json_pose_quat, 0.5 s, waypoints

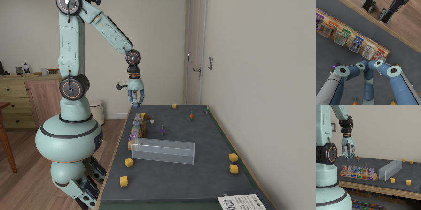R 274 23 153, 1 0 -100, -1 100 0, 0, tips 0 -7 147, 7 4 147, -6 4 147. Base. Camera 392 -961 529, 0 93 -36, 100 0 -2
{"arm": {"position": [0.274, 0.023, 0.153], "rotation": [0.004, -0.003, 1.000, 0.001], "gripper": 0.000, "thumb": [0.000, -0.007, 0.147], "index": [0.007, 0.004, 0.147], "middle": [-0.006, 0.004, 0.147]}, "base": [0.000, 0.000, 0.000]}

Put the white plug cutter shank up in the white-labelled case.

{"arm": {"position": [0.320, 0.043, 0.152], "rotation": [0.005, 0.001, 1.000, 0.000], "gripper": 0.010, "thumb": [0.000, -0.015, 0.146], "index": [0.013, 0.007, 0.146], "middle": [-0.013, 0.007, 0.146]}}
